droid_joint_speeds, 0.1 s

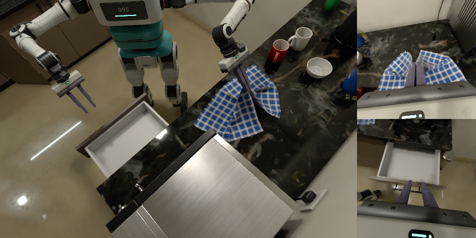R joints 80 55 -73 107 -96 70 7, 533 -174 1027, 35 36 -86, 71 -71 0, 34. L joints 120 90 -113 117 -125 83 73, 465 546 1067, 47 46 -76, 70 -71 0, 2. Torso joints 401. Camera 1028 339 1900, -44 -9 -89, -4 100 -9

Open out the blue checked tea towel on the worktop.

[0.00, 0.00, 0.00, 0.00, 0.00, 0.00, 0.00, 0.74, -0.28, 0.24, -0.12, 0.76, -0.34, 0.11, 0.60, 0.98, 0.000]
